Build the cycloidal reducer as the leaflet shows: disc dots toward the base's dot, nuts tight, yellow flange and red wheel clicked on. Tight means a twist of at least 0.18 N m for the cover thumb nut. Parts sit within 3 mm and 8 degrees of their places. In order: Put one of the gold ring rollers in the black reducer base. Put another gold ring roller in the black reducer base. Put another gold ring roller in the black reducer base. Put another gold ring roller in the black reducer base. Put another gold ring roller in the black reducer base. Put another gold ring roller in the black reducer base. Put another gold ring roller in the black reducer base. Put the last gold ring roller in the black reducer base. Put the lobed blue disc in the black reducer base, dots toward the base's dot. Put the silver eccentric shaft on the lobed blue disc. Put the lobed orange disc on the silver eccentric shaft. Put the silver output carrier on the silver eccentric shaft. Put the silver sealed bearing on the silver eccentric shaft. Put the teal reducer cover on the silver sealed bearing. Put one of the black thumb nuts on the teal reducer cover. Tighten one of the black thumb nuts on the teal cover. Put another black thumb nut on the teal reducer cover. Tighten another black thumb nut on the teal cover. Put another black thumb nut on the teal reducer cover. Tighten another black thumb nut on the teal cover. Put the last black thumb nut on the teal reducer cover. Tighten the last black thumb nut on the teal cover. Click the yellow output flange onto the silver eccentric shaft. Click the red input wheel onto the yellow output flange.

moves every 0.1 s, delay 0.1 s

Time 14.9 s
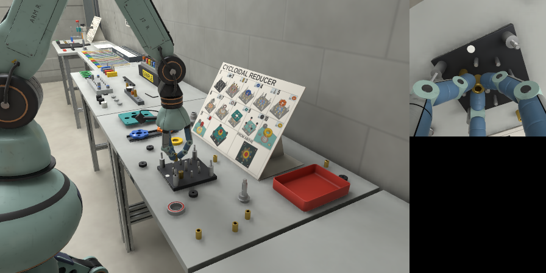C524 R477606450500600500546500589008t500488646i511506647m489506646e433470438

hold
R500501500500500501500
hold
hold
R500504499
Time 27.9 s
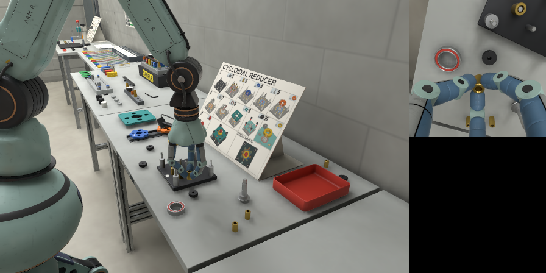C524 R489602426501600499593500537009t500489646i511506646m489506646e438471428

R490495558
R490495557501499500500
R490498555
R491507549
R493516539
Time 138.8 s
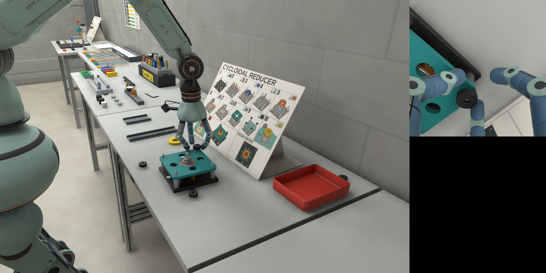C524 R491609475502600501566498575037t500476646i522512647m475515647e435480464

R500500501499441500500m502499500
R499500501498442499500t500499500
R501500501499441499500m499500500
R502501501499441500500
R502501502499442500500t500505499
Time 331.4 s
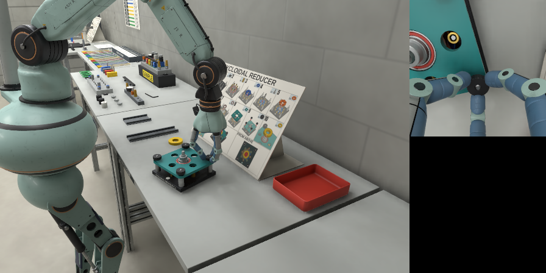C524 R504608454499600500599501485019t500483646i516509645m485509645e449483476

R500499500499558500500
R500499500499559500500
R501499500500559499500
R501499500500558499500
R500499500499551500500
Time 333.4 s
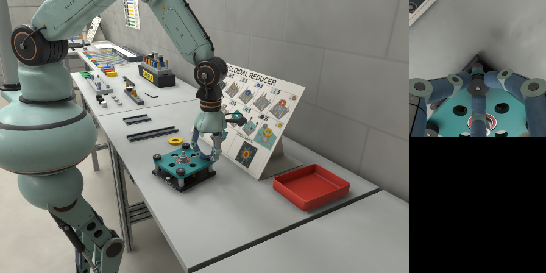C524 R504608454499600500441500419019t500483646i515508645m485510646e449483476

R500499500500521500500m515479487
R500499500500517500500
R500499500500510500500
hold
Ri477498489
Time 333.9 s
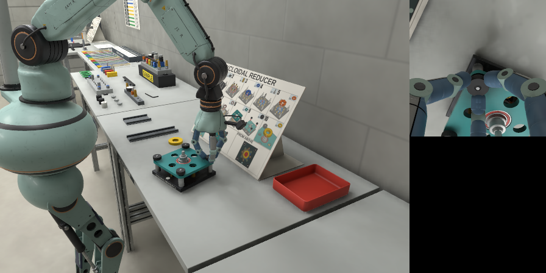C524 R504608454499600501421500439019t500483646i515508645m485510646e449483476

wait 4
R500498500
hold
hold
R500499500500509499500
R500499500499515499500
R500499500499512500500i476498488m515479486
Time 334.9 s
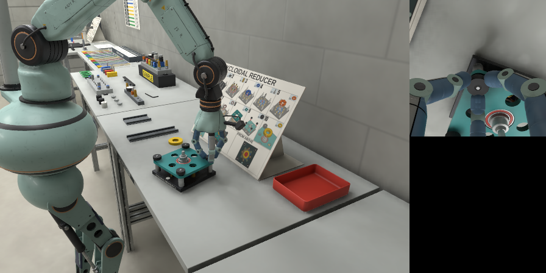C524 R504608454500600501416500446020t500483646i515508645m484509646e449483476

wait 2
Rt500512494i484494492m514486491
Rt500504498i493499497m504494497
Rt500499500i501501500m499500500
R500497500t500497500i502503500m497501500
R500490500t500495500i503503500m495502500
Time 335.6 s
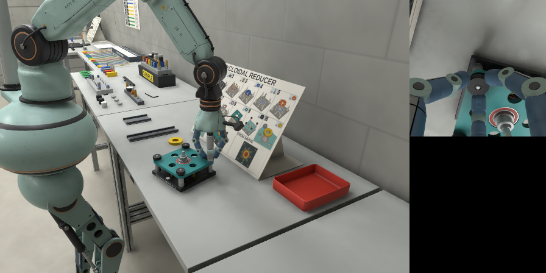C524 R504608454499600500413499451023t500481646i518508646m484511646e449483476

R498482503t500482500i515510500m484508500
R492476514t500479500i517511500m482510500
R486474527t500484500i514509500
R480486539i507505500m493504500
R475501547501499500500
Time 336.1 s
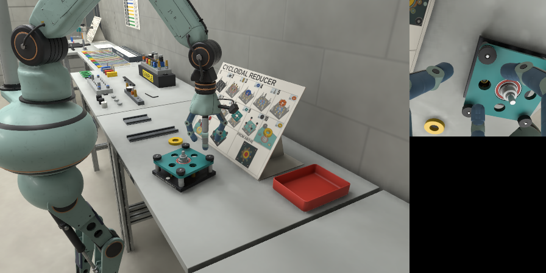C524 R500597462500600500412500452063t500460646i534519646m466520646e443474481

R474508550i501501501
R473509551
R473509552
R473509550500499500500
R473510551
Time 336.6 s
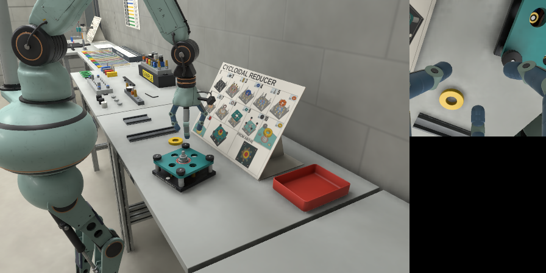C524 R484602490500600500413500451066t500459646i535521647m465521646e438467495

R474512548
R479519540
R484526531
R491525517
R496520507
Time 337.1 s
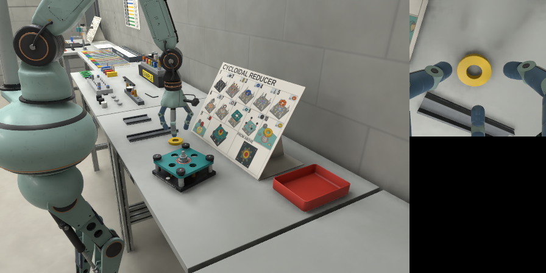C524 R472612511500600499413500450066t500459646i535521647m465521646e439468509

R499511502
hold
hold
R501506500
R501512500
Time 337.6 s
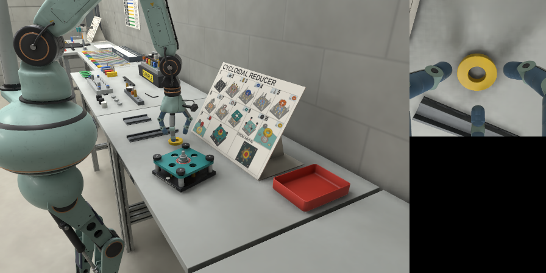C524 R472616512500600500413500451066t500459646i535521647m465521646e442472510

R501514500
R501512500
R500507500
hold
hold
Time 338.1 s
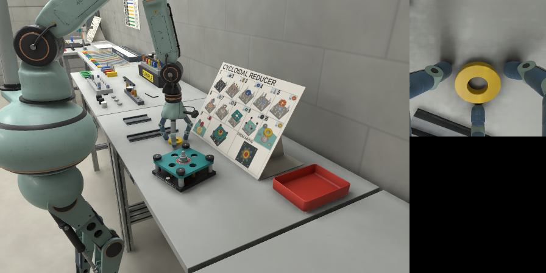C524 R472622512500600500413500451066t500459646i535520647m465521646e446477511

R500501500
Rt500504501i495497500m504498501
Rt500504500
Rt500505500
Rt500506500i495497500m504497500
Ri495497500m505497500
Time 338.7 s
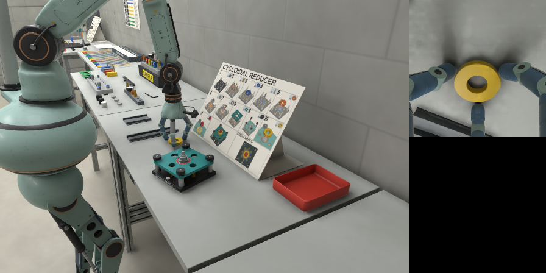C524 R472622512500600500413500450059t500463647i531518647m466520647e446477511

Rt500505500
Rt500500499i500500499m505497500
Rt500499500m505497500
hold
Rm505497500
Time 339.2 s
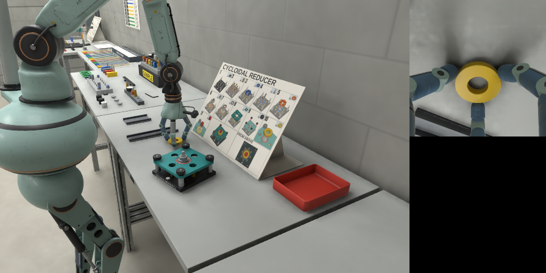C524 R472622512500600500413500451052t500465647i530517646m471517647e446477511

Rt500504499i495497499m505497498
Rt500511497i487493496m513493495
Rt500517494i480488492m519489491
Rt500517494i479488492m520488491
R500498499
R500490498m519489492
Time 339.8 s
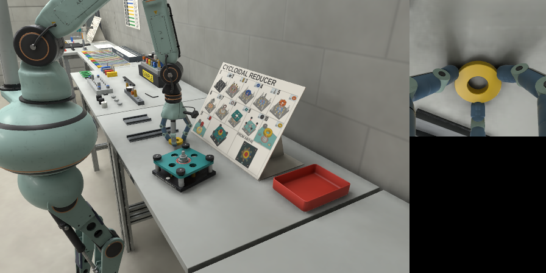C524 R472622512500600500413500451048t500467646i528516646m474515646e446477511

R501480495
R503470483
R506465468
R508469454
R510476446
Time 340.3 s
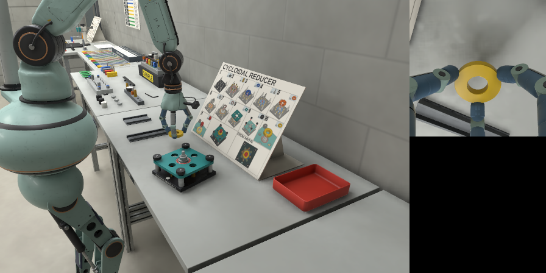C524 R474610504500600500413500450048t500467646i528517646m474515646e439468505

R511479441
R511481440
R511481441499499500500
R510483442
R509496448
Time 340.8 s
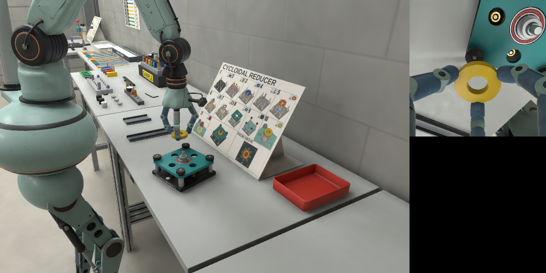C524 R480598473500600501413501450048t500467646i528517646m474515646e434463487

R508510456
R505519474
R502520490i481487491m520490492
R500513499
hold
